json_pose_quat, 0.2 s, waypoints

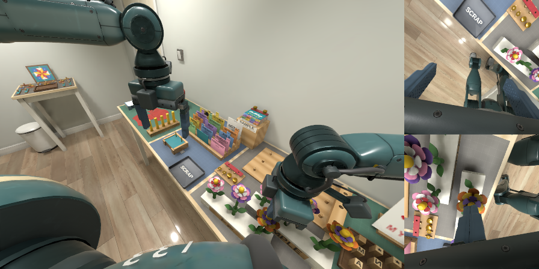R 300 -84 200, 0 0 -100, -100 1 0, 0. L 353 222 341, 0 0 -100, 0 -100 0, 110. Base. Camera 110 29 550, 74 27 -62, 34 -94 0
{"right": {"position": [0.300, -0.084, 0.200], "rotation": [0.002, 0.705, -0.709, 0.000], "gripper": 0.000}, "left": {"position": [0.353, 0.222, 0.341], "rotation": [0.000, 1.000, 0.001, 0.000], "gripper": 0.110}, "base": [0.000, 0.000, 0.000]}

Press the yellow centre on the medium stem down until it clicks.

{"right": {"position": [0.300, -0.084, 0.199]}, "left": {"position": [0.353, 0.222, 0.340]}}
